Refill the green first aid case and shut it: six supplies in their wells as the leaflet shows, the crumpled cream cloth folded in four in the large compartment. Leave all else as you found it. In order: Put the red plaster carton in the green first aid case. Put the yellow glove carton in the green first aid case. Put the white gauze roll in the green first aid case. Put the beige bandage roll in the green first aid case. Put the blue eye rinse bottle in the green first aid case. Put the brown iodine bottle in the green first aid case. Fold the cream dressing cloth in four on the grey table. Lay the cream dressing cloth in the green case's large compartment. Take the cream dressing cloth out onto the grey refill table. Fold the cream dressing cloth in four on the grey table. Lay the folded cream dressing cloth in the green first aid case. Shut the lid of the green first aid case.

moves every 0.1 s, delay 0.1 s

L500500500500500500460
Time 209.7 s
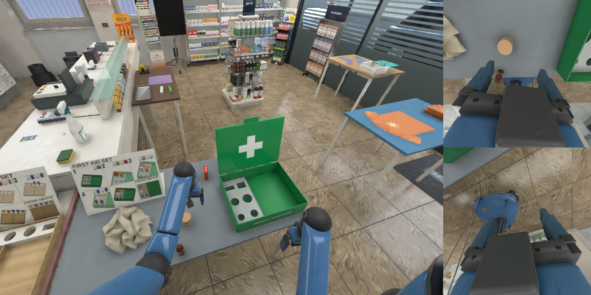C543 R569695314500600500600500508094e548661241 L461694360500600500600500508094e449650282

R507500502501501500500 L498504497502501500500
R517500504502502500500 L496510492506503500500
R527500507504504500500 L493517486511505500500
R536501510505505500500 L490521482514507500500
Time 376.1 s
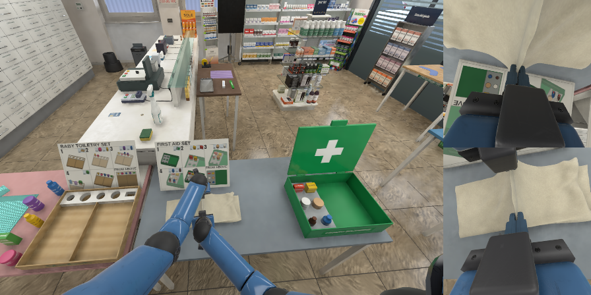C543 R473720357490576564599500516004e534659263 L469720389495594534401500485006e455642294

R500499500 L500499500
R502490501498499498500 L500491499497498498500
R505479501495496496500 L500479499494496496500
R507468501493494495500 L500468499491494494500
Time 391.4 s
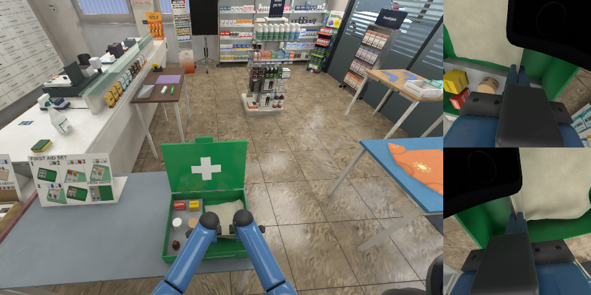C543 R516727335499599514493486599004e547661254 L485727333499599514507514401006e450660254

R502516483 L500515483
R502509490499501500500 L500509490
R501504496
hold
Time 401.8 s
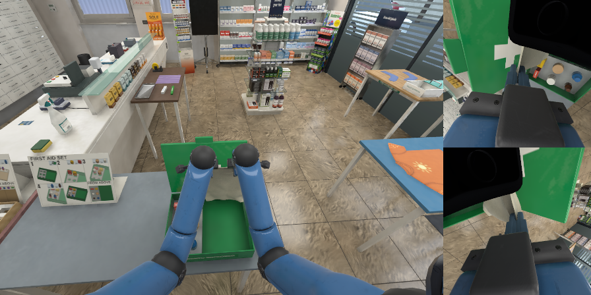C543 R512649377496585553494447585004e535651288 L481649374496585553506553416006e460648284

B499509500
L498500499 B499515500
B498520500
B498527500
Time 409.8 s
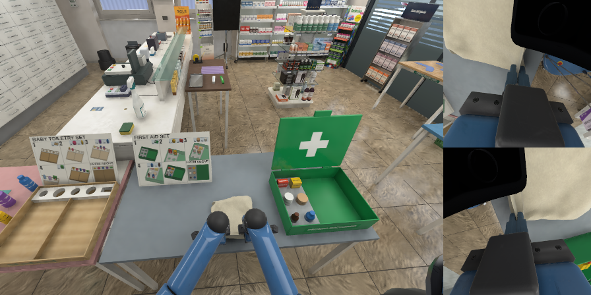C543 R525711330499599517492483598004e551662245 L493711328499599517508517402006e450661251

hold
L499501498
hold
hold
hold
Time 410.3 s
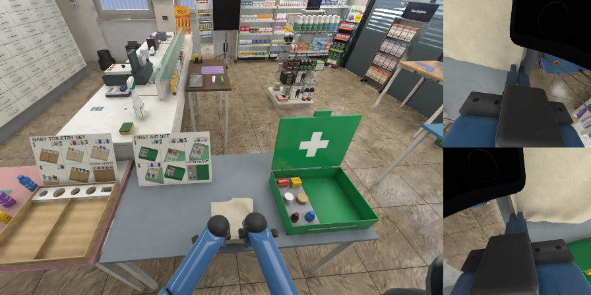C543 R525713328499599515491485599004e551662244 L493714325499599514508515401006e450661250

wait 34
R500500500500500500500
hold
hold
hold
R500500499500500500520 L500500499500500500518
hold
hold
hold
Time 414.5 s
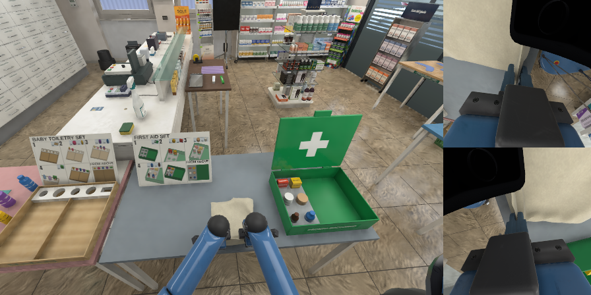C543 R525713328499599515491485599004e551662243 L493713325498599515509515401022e450661250

hold
hold
hold
R500495500498500502500 L500496500499500499500
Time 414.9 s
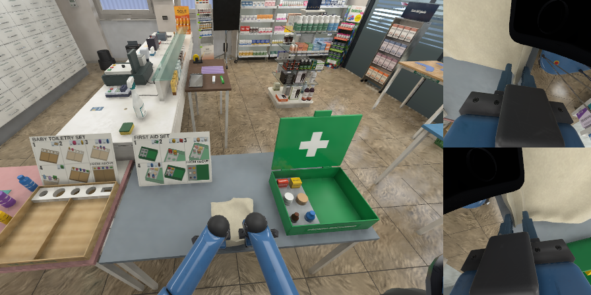C543 R525713327499599515491485599024e551662243 L493714325499599514509515401024e450661250

R501489500496500506500 L500490500497499498500
R501482500495500510500 L500484500496497497500
R500476500493499513521 L500479501495496496512
R501472501493499515500 L500478503494494495500
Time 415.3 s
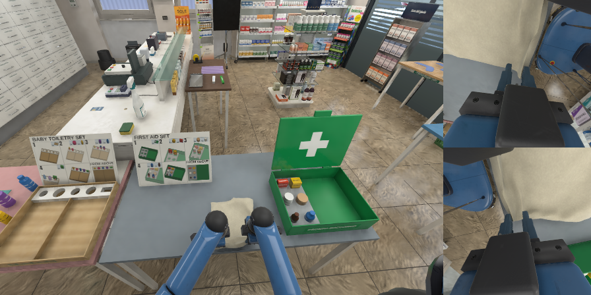C543 R525708327488599508492491599024e551662245 L493708325502599510512510401024e450661251

R504471502494501516500 L499480507494491495500
R506473504496503515500 L499484512496488496500
R508477505497504513500 L499490516497485498500
R510482506499505510500 L499496518498483499500
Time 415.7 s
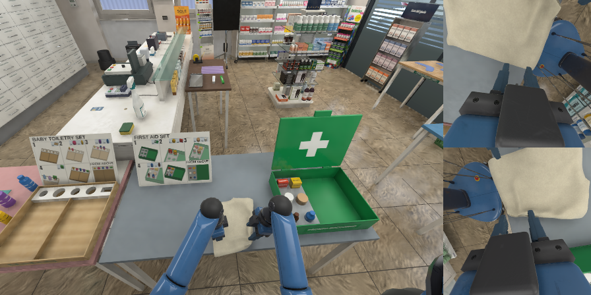C543 R527696328465594502496497600045e550662250 L493700329508600504527502404036e452659256

R510486506500506508500 L498500519499482499500
R510487506500506507500 L498502520500482500500
R510488507501506507500 L498502521501482500500
R510489507501506507500 L498503521501483500500
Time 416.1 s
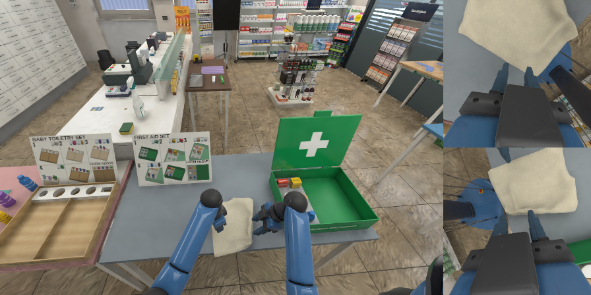C543 R532689331454589505505497600045e550662253 L492701337507600505552500415036e454658263

R510488506501506506500 L498503520500483500500
R511488506501506506500 L499502520500482500500
R511489507501506506500 L499502521500482500500
R510489507501506506500 L498503521500483500500
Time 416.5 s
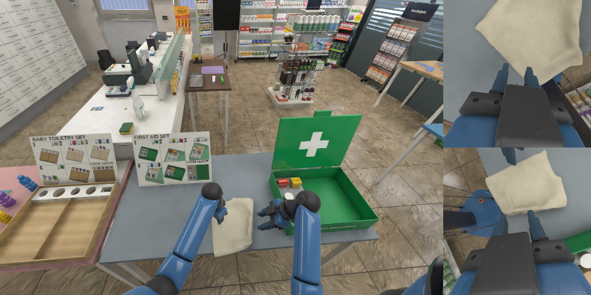C543 R536684334446584511515497599045e551661254 L492702346506600506573500432036e456655269

R510489506501506506500 L498503520500483500500
R511488506501506506500 L498502520501483500500
R511488507501507506500 L498502520501483500500
R510488507502507506500 L498503520500482500500
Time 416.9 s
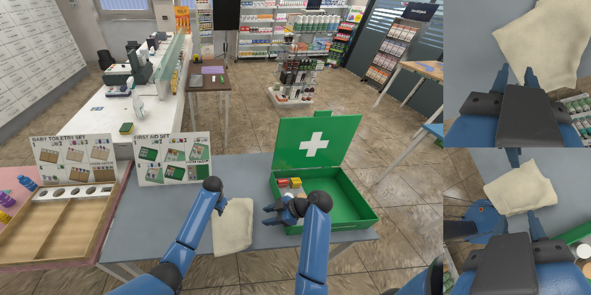C543 R541679337440578517524497597045e552661256 L491703355504600508588500453036e458652276

R510488506502506507500 L498503520500482500500
R511488506501506507500 L498502520501483500500
R511489507501506506500 L498502520500483500500
R511489507501506506500 L498502519500483500500
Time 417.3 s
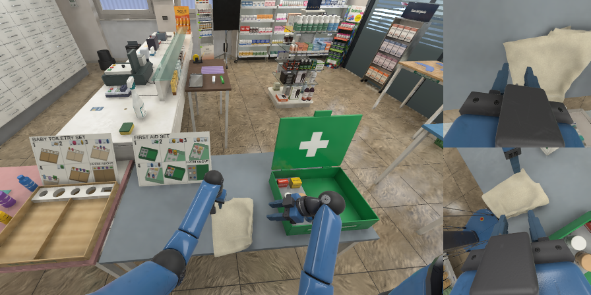C543 R546674340435571525534498594045e554661257 L490705364502600509598500479036e460648284

R510489506501506506500 L498502519501484500500
R509490505501505505500 L498502515500487500500
R506492504501503503500 L499501511500490500500
R504496502500502502500 L499500507500494500500
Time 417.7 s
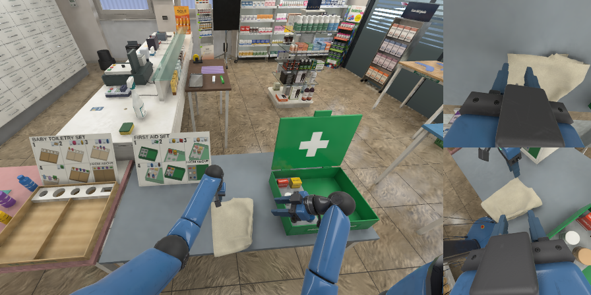C543 R550669343431566532542500591045e555661259 L489706372500600508600500501036e462642291

R501498500500501501500 L500500503
L500500500501499500500
hold
R500500500
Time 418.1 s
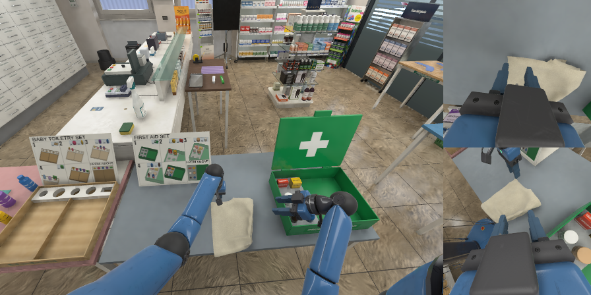C543 R551669343431565533543500590045e556661259 L489706373499600509600500505036e462641293

L501506500
L501516500502501500500
L501523500504500500500
L501526500505500500500
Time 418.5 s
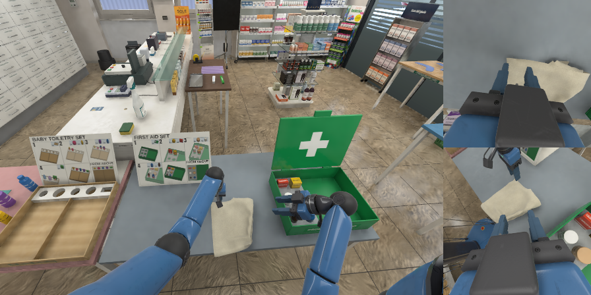C543 R551669343431565533543500590045e556661259 L489711373499599511600500505036e462641293

L502524500505500500500
L501521499504500500500
L501514500
L500507500501500500490
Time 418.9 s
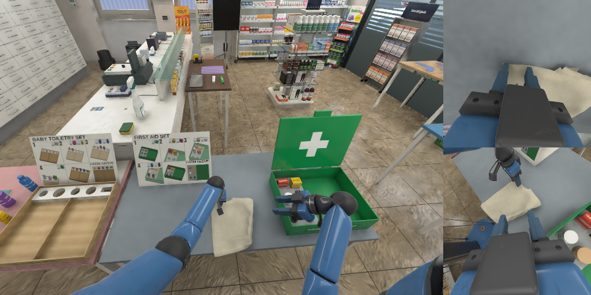C543 R551669343431565533543500590045e556661259 L490720374499599517600500505036e462643291

L499507499500500500490
L499507499499500500490
hold
L499507498500500500490
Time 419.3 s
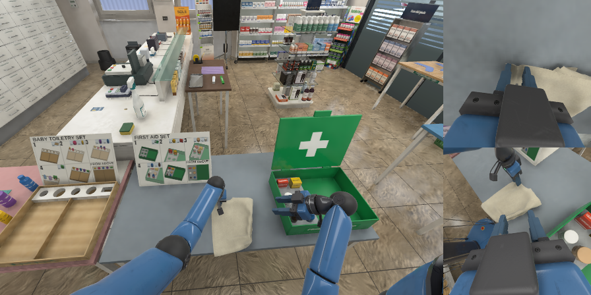C543 R551669343431565533543500590045e556661260 L490720374499598518600500505027e463642292

L499507498500500500490
L499507498499500500490
L499507498499500500492
L498507498500500500492
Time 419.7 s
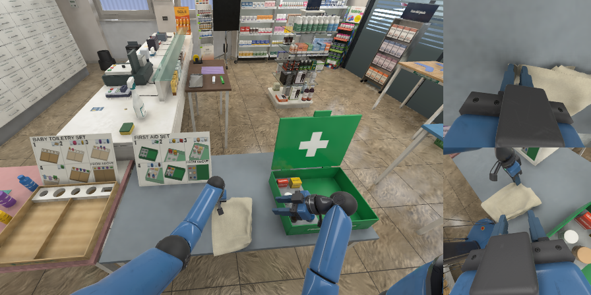C543 R551669343431565533543500590045e556661260 L490720374499598518600500505009e463642292

hold
L498507498499500501495
hold
hold
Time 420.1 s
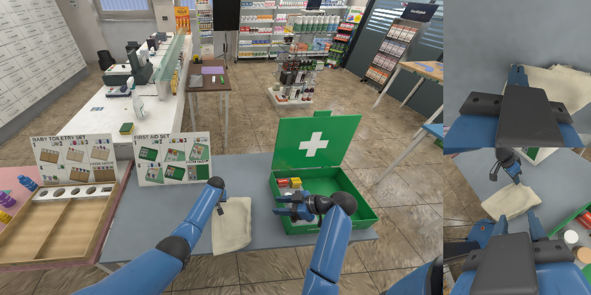C543 R551669343431565533543500590045e556661260 L490720374499598518600500505002e462643292

hold
R500498502500500501500 L498496499504501500500
R499495504501499502500 L498482499509501499500
R499492505501498503500 L499465501514502499500
R500490504502498504500 L499456500516503499500
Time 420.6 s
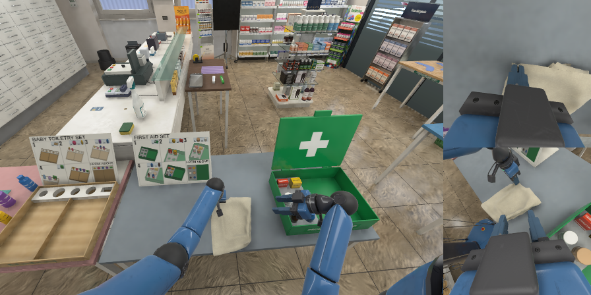C543 R551668344430563533542500591045e556661259 L489716373500597524600499504002e461647285

R500489504502499504500 L498453499517504499500
R499489505502499504500 L499452500518504499500
R499490506502498504500 L499451501518503499500
R500490506501498504500 L499451501517503499500
